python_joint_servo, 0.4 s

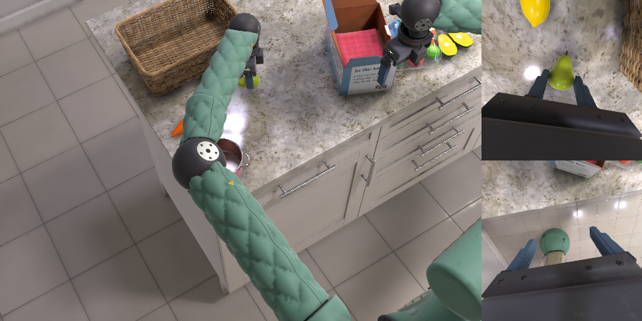R joints 124 59 -101 119 111 -94 56, 632 -279 288, 5 3 -100, 5 -100 -3, 103. L joints 104 10 -115 61 -65 76 -76, 972 -40 64, -1 -4 -100, 86 -52 1, 48. Torso joints 620. Camera -45 522 1500, 47 -23 -85, -51 -86 -5
right.servo_j([2.158, 1.036, -1.766, 2.082, 1.945, -1.647, 0.986])
right.gripper.move(0.103)
left.servo_j([1.816, 0.170, -2.009, 1.070, -1.128, 1.326, -1.322])
left.gripper.move(0.048)
torso.move(0.620)

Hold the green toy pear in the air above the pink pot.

right.servo_j([2.092, 0.995, -1.733, 2.114, 1.837, -1.421, 0.872])
right.gripper.move(0.095)
left.servo_j([1.834, 0.287, -1.916, 1.152, -1.013, 1.358, -1.339])
left.gripper.move(0.045)
